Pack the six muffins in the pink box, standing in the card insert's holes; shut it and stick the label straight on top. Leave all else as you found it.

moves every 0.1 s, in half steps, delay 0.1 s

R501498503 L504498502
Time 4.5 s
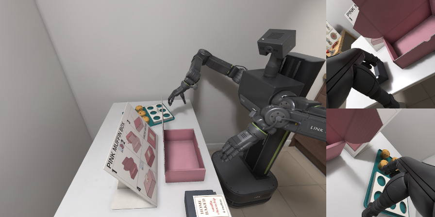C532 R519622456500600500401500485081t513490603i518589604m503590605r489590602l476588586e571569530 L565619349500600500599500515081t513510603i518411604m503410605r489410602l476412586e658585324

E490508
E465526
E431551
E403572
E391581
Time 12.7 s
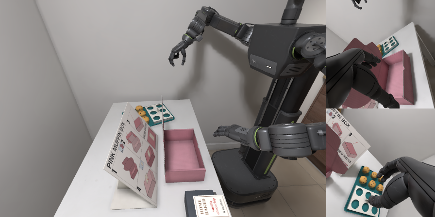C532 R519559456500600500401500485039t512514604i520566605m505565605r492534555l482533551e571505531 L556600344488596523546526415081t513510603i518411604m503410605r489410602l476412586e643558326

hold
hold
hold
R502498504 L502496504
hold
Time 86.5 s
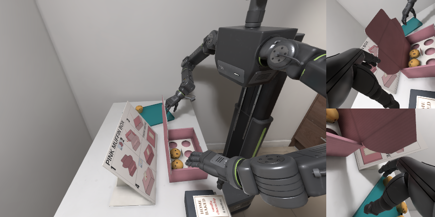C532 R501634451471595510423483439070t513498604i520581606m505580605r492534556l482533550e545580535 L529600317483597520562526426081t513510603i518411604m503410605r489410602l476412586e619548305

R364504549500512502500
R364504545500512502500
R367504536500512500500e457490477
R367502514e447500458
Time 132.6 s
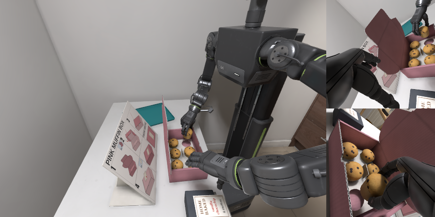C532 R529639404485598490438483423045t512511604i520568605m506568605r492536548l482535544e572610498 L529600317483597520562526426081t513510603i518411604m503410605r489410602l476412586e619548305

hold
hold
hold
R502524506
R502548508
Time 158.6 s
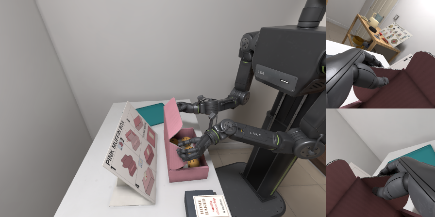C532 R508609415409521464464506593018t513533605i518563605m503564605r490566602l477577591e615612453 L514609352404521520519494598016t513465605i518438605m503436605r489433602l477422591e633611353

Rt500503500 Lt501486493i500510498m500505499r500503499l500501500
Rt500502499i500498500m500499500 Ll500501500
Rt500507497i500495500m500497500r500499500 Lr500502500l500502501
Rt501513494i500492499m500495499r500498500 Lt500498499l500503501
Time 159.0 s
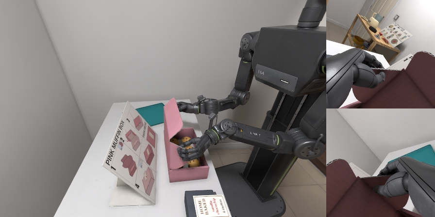C532 R508609415409521464464506593014t513536604i518562605m503564605r490566602l477577591e615612453 L514609352404521519519494598000t514453599i518442605m503439604r490436602l477425591e633611353

Rt501513494i500491498m500495499 Li499507499r500502500l500502501
Rr500498500l500499500
Rr500498500 Lm500502500
Rr500497500l500498501 Lt501497499r500502500l500499500
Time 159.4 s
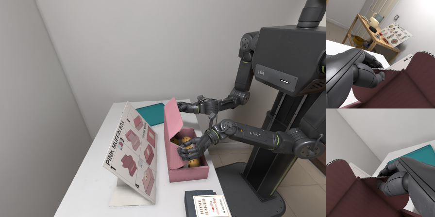C532 R508609415409521464465506593000t514547599i518559605m503561605r490564602l477575591e615612453 L514609352404521519519494598000t514453599i517442605m503440604r490438602l477426592e633611353

Li500508498
Ri499493499
Rr500497499 L502498502500500500500t501496498m500502499
Rl500501500
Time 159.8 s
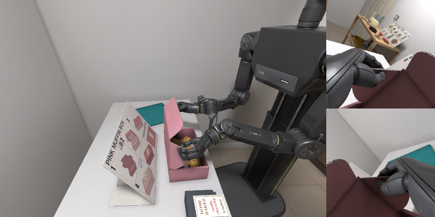C532 R508609415409521464465506593000t514547599i517558605m503561604r490562602l477574592e615612453 L514609352404521519519494598000t514453600i517443605m503440605r490439602l477426592e633611353

Rm500497499
Rr500499500 Lm500502500
hold
R504498496m500498500 L502498506
R508500484 L504500518
R514502472r500498500e492500498 L510502530500502500500
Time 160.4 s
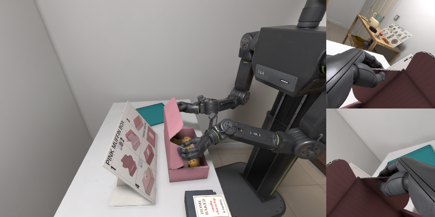C532 R508609415409520464465506593000t514547599i517558605m503560605r489562602l477575592e615612453 L514609352404521519518494598000t514453600i517443605m503440605r490439602l477426592e633611354

R528506472i500493498e496500512 L524506532
R542514482500498500500t501504498e508500522 L538512526502504498500r500502500
R554522492500496498500r500498499 L550522518502504498500
R560528498500496496500t501506497r500498499 L558530512502506496500t500494497
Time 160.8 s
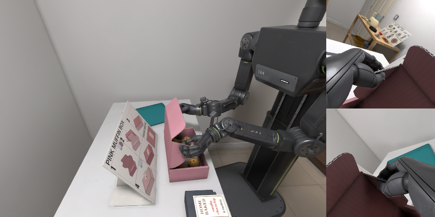C532 R513611412409520464465506593002t514546600i517559605m503560605r489560602l477575592e616612455 L517611356404521520519494598001t514455600i517442605m503440605r490440602l477426592e637612355

R562536500500496496500t500506497r500498500 L560536508r500502500
R558540502500496496500 L558540506502506496500e558500488
R554546502500494496500 L554546506502504496500e554498488
R552550504500494496500r500498500 L550550506502504496500t501493496m500501500r500501500
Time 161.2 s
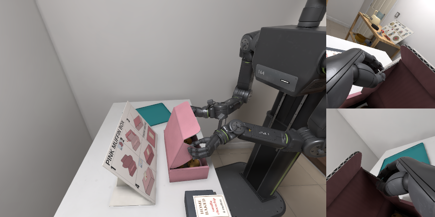C532 R522616412410522462463507593002t514545600i518560605m503560605r490558602l477575592e623611459 L527616357405523523521493597002t513455601i518442605m503441605r490442602l477426592e647612354

R548556502498494494500 L546556506502504496500
R542558502 L542560506502506496500r500502500
R536562502498496494500m500499500r500498500 L536562504502506494500
R530560502 L530560504
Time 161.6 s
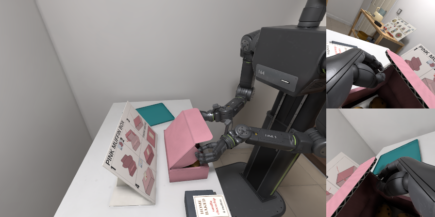C532 R530625413412524460461508592002t513545600i518559605m503560605r489557602l477575592e628610462 L534625358406524525523491597002t513455601i518441605m503441605r490443602l477426592e654611353

R520542500500496496500 L520544502t502492496
Rt501507496
R504508498r500498499
R502504498
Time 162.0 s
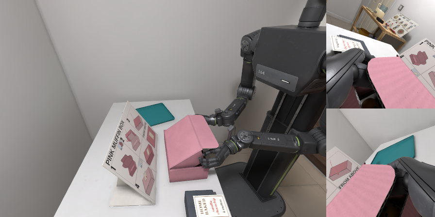C532 R533631413413525459460509591002t513545600i518559605m503560605r489557602l477575592e630610463 L538631358407525526524491597002t513455601i518442605m503441605r490443602l477426592e656611353

Rt502508496
Ri500493499r500499500
Rt501504499i500496500 Lt501496498i500504499
Rt499500500i499500500m500501500r500501500 Lt500501500i500499500m500499500r500499500
Rt500499500i500501500l500501500 Ll500499500
Rt500498500i500501500m500502500r500502500l500502499 Lt500502500i500499500m500498500r500498500l500498499
Rt500497500i500501500m500503500r500502500l500503499 L500500502t500502500i500498500m500497500r500498500l500497499
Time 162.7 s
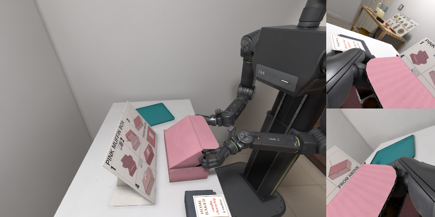C532 R533632413413526458459509591005t513544601i518562605m503561605r489558602l477575592e630610463 L538632358407526526525491596005t513457601i518440605m503440605r490442602l477425592e656611353

Rt500496500i500502500m500504500r500503500l500504499 Lt500504500i500497500m500496500r500496500l500496499
Rt499481503i500509500m500509500r500508500l500507497 Lt499518503i500491500m500492500r500491500l500492497
Rt499471503i500516499m500513500r500513500l500510495 Lt499528504i500484500m500485500r500487500l500490495
Rt499468503i500522498m500517500r500515500 Lt500531503i499478499m500479499r500485500
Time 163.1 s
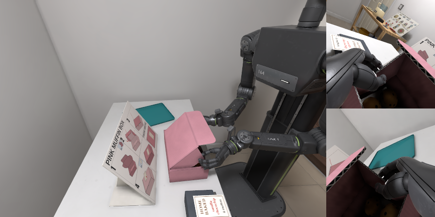C532 R533632413413526458459509591023t513533603i518569605m503569605r489564602l477580590e630610463 L538632358407526526525491596023t513467603i518432605m503432605r490435602l477419590e656611354

Rt500478501i500513499 Lt500522501i500488500m500487500r500490500
Rt500488500i500502500m500504500r500504500 Lt500513500i500499500m500498500r500496500
Rt500495500i500494501m500498500 Li500507501m500505501r500501500
R510500502i500493501m500495500r500499500 L510500500i500507500m500506500
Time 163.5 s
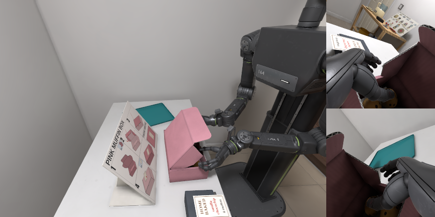C532 R533632413413526458459509591064t512506605i518583605m503581605r489576602l477588586e630610463 L537632358407526526525490596063t512494605i518418605m503418605r489423602l477414587e656611354

R524500502i500494501m500495500l500499501 L524502502i500505500m500505500
R536502504t500499500i500495500m500496500l500498501 L536502502i500503500m500504500l499500500e530494490
R540500508m500497500l500497501 L542500500l500501501
R536496522l500497501e522490530 L540496484500502500500l500502501
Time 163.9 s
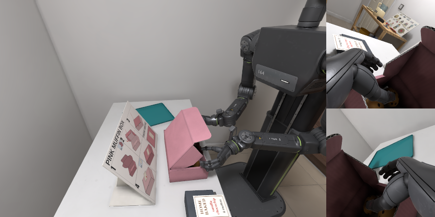C532 R535632413413526458459509591059t512504605i518576605m503576605r489575602l477586587e632610464 L540632359407526526525490596059t512496605i518425605m503424605r490425602l477414587e658610353

R528488544500500498500l500497502e522488548 L534488460500502498500l500502501
R520480564l499500501 L528480440500502496500l500503501
R514476576500498496500l500498501 L524474428l500503502
R512474580500498496500l500496502 L524472424500502496500l500503502
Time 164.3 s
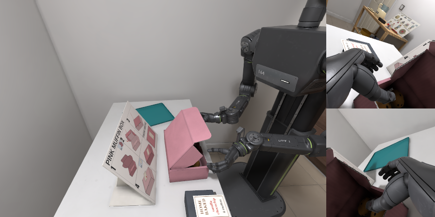C532 R541630420413527458459510591058t512504605i518574605m503575605r489575602l476584588e637607474 L547630352408527527526490596058t512496605i518425606m503425605r490425602l477418588e665608346

R514474582500498496500l501495502 L524472422502502496500l500503502e526478428
R510478566l500497501 L520478436l500504502e520480438
R506484540500500498500l500497501 L512486462500500498500l500504502e512486460
L506494484
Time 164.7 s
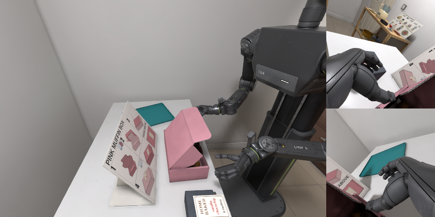C532 R543626432415529457458511590058t512504605i518574605m503575605r489575602l477577591e640602484 L550626341409529529526489596058t512496605i518425606m503425605r490425602l477421590e669605336

hold
hold
hold
hold
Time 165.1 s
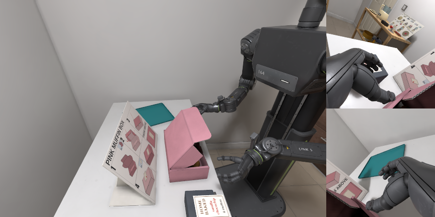C532 R543626433415529457458511590058t512504605i518574605m503575605r489575602l477576591e640602484 L551626340409529528526489596058t512496605i518425606m503425605r490425602l477423591e669605335

hold
R500502502
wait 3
R496500500500498500500 L498496500498502500500
R484504502506488502500 L488474502490510498500
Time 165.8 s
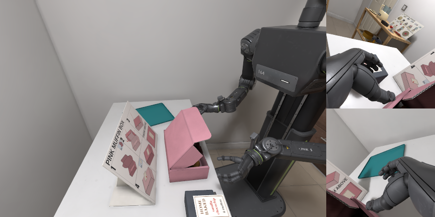C532 R542626434415529457458511590058t512504605i518574605m503575605r489575602l477576591e640602484 L551626340409529528526489596058t512496605i518425606m503425605r490425602l477423591e669605335

R468508506512474506500 L478450504480520496500
R456512508518464508500 L468430504470528494500
R450512510520458508500e450484558 L466422504466532492500e451472396
R448512508520458506500e456486548 L464420506466534492500e443464392
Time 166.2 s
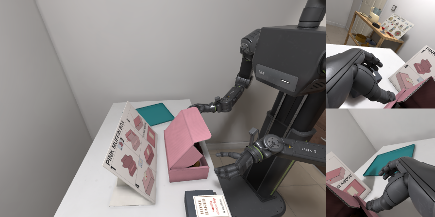C532 R536628434422530446443502582058t512504605i518574605m503575605r489575602l477576591e633601492 L547617340414536535538501592058t512496605i518425606m503425605r490425602l477424591e664603324

R448512508520456506500e464488536 L466418506466534492500e437456394
R450512506520456508500e466490528 L466418506466534494500e433452402
R450512508520458508500e466492522 L466418506464534494500e431446408
R450512508520458508500e464494518 L466420506464534494500e429440414
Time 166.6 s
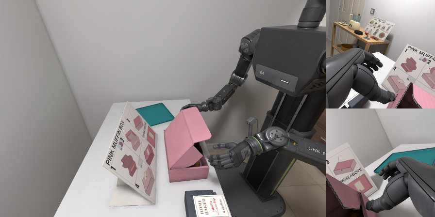C532 R528630434435534432425491566058t512504605i518574605m503575605r489575602l477576591e627599497 L541604342423548542555516582058t512496605i518425606m503425605r490425602l477424591e654595307

R450512508520458508500e464498512 L466418506466534494500e426434420
R450512506522458508500e464502502 L466418508466532494500e426430428
R452514504522458506500e468510488 L466418508466532494500e426428436
R454514502522458506500 L466418508466532494500e428426444
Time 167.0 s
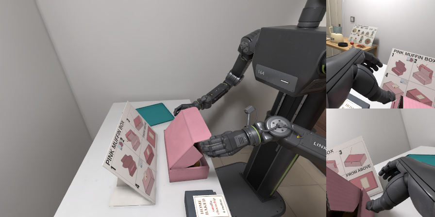C532 R520633435451540422413480545058t512504605i518574605m503575605r489575602l477576591e621599497 L535591343433559545569529566058t512496605i518425606m503425605r490425602l477424591e641585295

R456516500520458506500 L466418508466534492500e430426452
R458518498520458508500 L468418508466534492500
R458520494520458508500 L468422512466534492500
R460520492520458508500 L472434524466534494500
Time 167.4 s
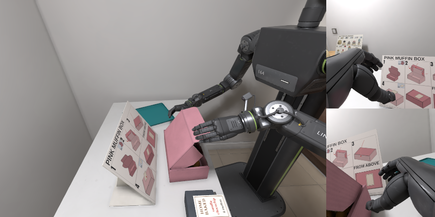C532 R513636434469547418406473520058t512504605i518574605m503575605r489575602l477576591e616604490 L530579344444571544582536545058t512496605i518425606m503425605r490425602l477424591e630573288

R460520490520458506500 L476452540466534494500
R462520488520458506500 L484476560466534494500
R462522486520458508500 L490496578466534494500
R464522484520458508500 L495518596466534494500
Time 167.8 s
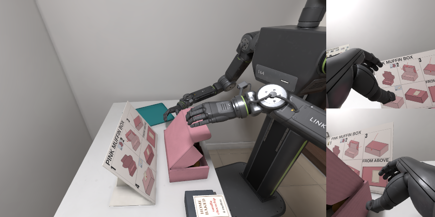C532 R507640432487556418405468494058t512504605i518574605m503575605r489575602l477576591e603604488 L526574352455581538589539522058t512496605i518425606m503425605r490425602l477424591e619568289

R466522482522458508500 L501536610466534494500
R466522480522458508500 L505548620466532494500e418518554
R468524480522458508500 L507552624466532494500
R466524480520458508500 L507552624466532494500
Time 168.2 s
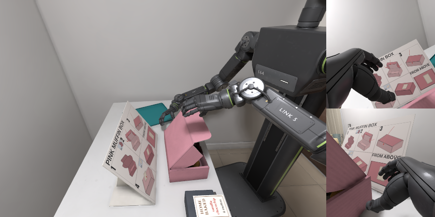C532 R502644428503565424412466468058t512504605i518574605m503575605r489575602l477576591e589601484 L526581370465589529593538497058t512496605i518425606m503425605r490425602l477424591e606571297

R468524478520458506500 L507552624466534492500
R472522472520462506500 L507552624466534492500
R480522464518466506500 L507554624466532494500
R496520450 L501556622472526496500
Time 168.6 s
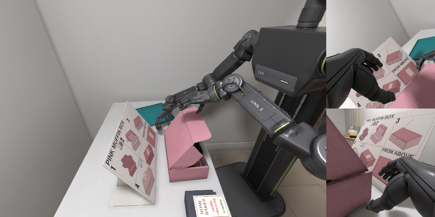C532 R497649425516572433423467446058t512504605i518574605m503575605r489575602l477576591e573596476 L527591390473595517591530473058t512496605i518425606m503425605r490425602l477424591e593574310

R510520440508488502500 L495554616480520496500e443510594
R514512452 L496538582
R510506472 L498520546496506500500
hold
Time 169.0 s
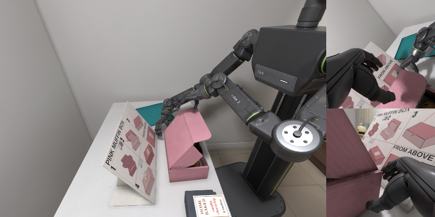C532 R498652417519575436426468440058t512504605i518574605m503575605r489575602l477576591e571595471 L526598405476597510589526462058t512496605i518425606m503425605r490425602l477424591e585575323

L502500500
hold
hold
hold
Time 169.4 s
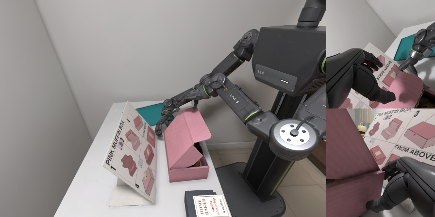C532 R498652417519575436426469441058t512504605i518574605m503575605r489575602l477576591e571595470 L526598406476597510589526462058t512496605i518425606m503425605r490425602l477424591e585575323

R504496498
hold
hold
R504496498
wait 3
R508498500 L512518500
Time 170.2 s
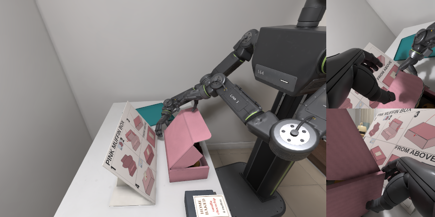C532 R498652416519575436426469441058t512504605i518574605m503575605r489575602l477576591e571596471 L526598406476597510589526462058t512496605i518425606m503425605r490425602l477424591e585575323

R512498500 L522538500
R516498502 L528554502
R516498502500500502500 L528558500
L524562500502500506500t500501500
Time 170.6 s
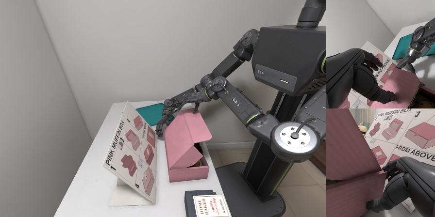C532 R500652417519575436426469441058t512504605i518574605m503575605r489575602l477576591e573597473 L529604406476596510589526462058t512496605i518425606m503425605r490425602l477424591e588580322

R508500500 L518566498506500514500
L514568496510500524500e552548490
L510568496512500530500e560550490
L504568494512500526500t499498500e552544496
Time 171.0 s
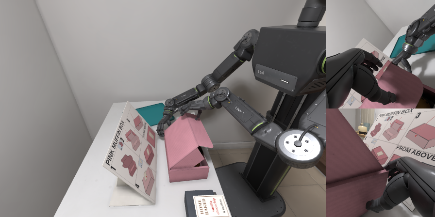C532 R501652417519575436426468441058t512504605i518575605m503575605r489575602l477576591e574597473 L531614406469594513587534463061t514499605i518425606m503425605r490425602l477424591e596587321

L498568496508500520500t499497500
L496568496506500516500t498495500
L500568496508500520500t498494500
L512566496512500528500t497493500
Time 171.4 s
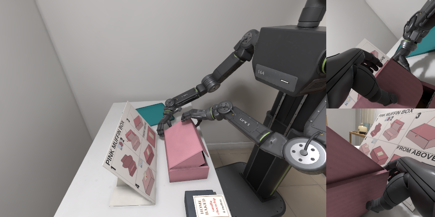C532 R501652417519575436426468441059t512504605i517576605m503575605r489575602l477576591e574597473 L531625406458589518582545466062t514499604i518425606m503425605r490425602l477424591e603593322

Ri500498501 L524562494514500534500
L524544496512500528500t497494501
L516526496
Ri501497500 Li500502500
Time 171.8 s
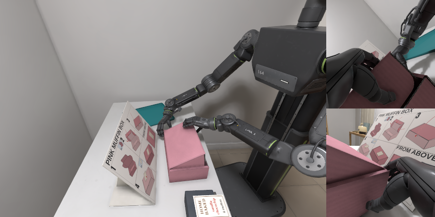C532 R501652417519575436426468441059t512504605i517577606m503575605r489575602l477576591e574597473 L534633405445580523574560469059t513495604i518424605m503425605r490425602l477424591e616601325

Ri501496500
L498500498500500502500t498497500i500503500
Ri501496500 Lt499498500i500501500r500502500l500501500
L502500500498500496500t500493500i500504501m500502500r500505500l500505500
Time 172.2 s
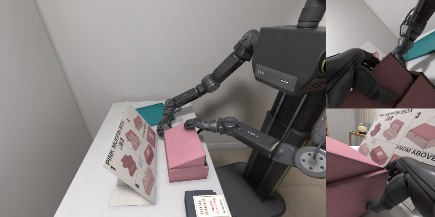C532 R501652417519575436426468441059t512504605i517576605m503575605r489575602l477576591e574597473 L534634405444579524573561469058t513495605i517424605m503425605r490425602l477424591e616601325

Ri501496500 L510500504492500484500
L520508508488500474500i500505500m500503500
L526522508484500466500
R500498502 L526532506486500470500i500506500r500501500e468484500
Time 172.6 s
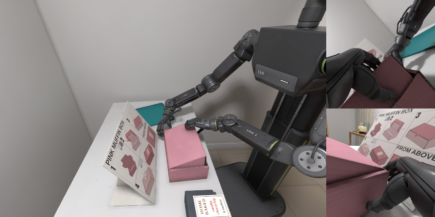C532 R501652417519575436426468441058t512504605i518573605m503575605r489575602l477576591e574597473 L536636406453586520580551467052t513491605i517425605m503427606r490430602l477429591e613599324

R494496504 L522538502490502478500t500495499i500506500m500504499r500503500l500503500e480492502
R486496506i500501500 L516538500494502488500t500506500i501500500m500499500r500496500l500499501e492498504
R482496506i499502500 L510536500t500508500i501498500m500498500r500494500l500495500e502504506
R482496510500498500500 L508532500m500497500l501496500
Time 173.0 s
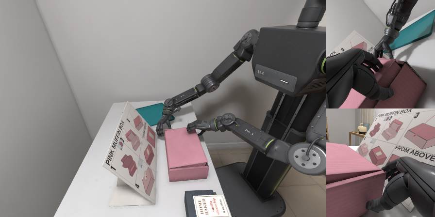C532 R499652418519575436426468441058t512504605i518573605m503575605r489575602l477576591e572596472 L539642406462591516584541464054t513492605i518426605m503426605r490427602l477427592e611599325

R482492514 L506528500500500498500i500498500
R484482522i500501500 L504520500m501499500
R488468530 Ll500499500
R492456540 L502492500i500501500
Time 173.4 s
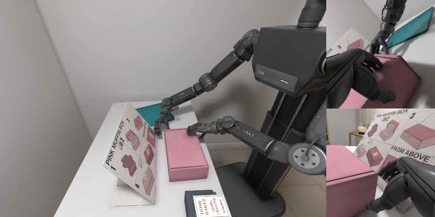C532 R496649421519575436427468440058t512504605i518574605m503575605r489575602l477576591e569594472 L540646406463591516584541464059t513496605i518424605m503424605r490425602l477425592e612600326

R494450544 L502466500m501501501l499498500
R494448546 L508438484
R492448544 L520414458m500501500e494466440
R494456536 L524418446
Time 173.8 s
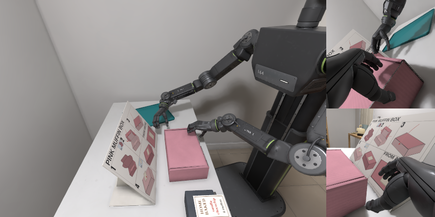C532 R494642428519575437427468440058t512504605i518574605m503575605r489575602l477576591e570592479 L541638405463592516584540464058t513496605i518425605m504424606r490425602l477425592e611598322

R498470522 L520444458m499501500
L510474478
hold
hold
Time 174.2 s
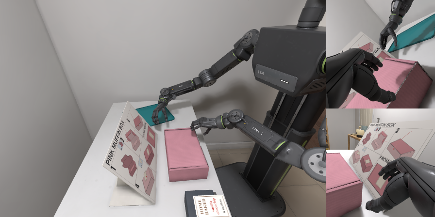C532 R494638431519575437427468440058t512504605i518574605m503575605r489575602l477576591e570591482 L543631399463592516584540464058t513496605i518425605m503425606r490425602l477425592e612594316

hold
hold
Lt500502500i500498500m500499500r500501500
Lt500506500i501495500m501495500r500514497l501505501
Lt500511499i502489499m501490500r501534483l504527498
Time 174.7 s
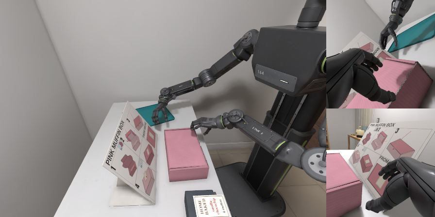C532 R494638431519575436427468440058t512504605i518574605m503575605r489575602l477576591e570591482 L543631399463592516584540464062t513498605i518423605m503424606r490429602l477426592e612594316

Lt500511499i502488499m502487500r502538463l506542480
Lt500509498r502524460l504533462
Lt500505499r501508475l501513464
Ll500501480
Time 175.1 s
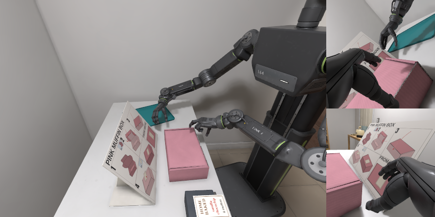C532 R494638431519575436427468440058t512504605i518574605m503575605r489575602l477576591e570591482 L543631399463592516584540464081t513510603i520411604m505411606r492466560l482468559e612594316

Lr500500498
R504498498500500502500 L504498492500498502500t500492502i500502501m500502500r500500496l500500496
R512490494502496508500 L512498458500494506500t500488501i500508501m500508499l500499497
R522480490504492516500 L524500418502488512500t500489501i500512501m500511500
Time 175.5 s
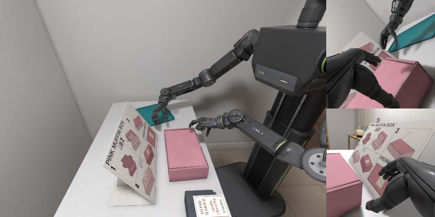C532 R494638431519575437427467440058t512504605i518574605m503575605r489575602l477576591e571591482 L543631398462591515584541465077t513504605i520414605m505414605r492466556l482468551e613594315

R530470486506488524500 L533502386504484516500t500489500i500512500m500511500e586484431
R532466486508486528500 L537502374504482518500t500489500i500510500m500512500e596476427
R532466484508486528500 L537502370504482520500t500488500i500511500m500512500e596470431
R532468486508486526500 L537504372504482520500t500488500i500511500m500512500e596466439
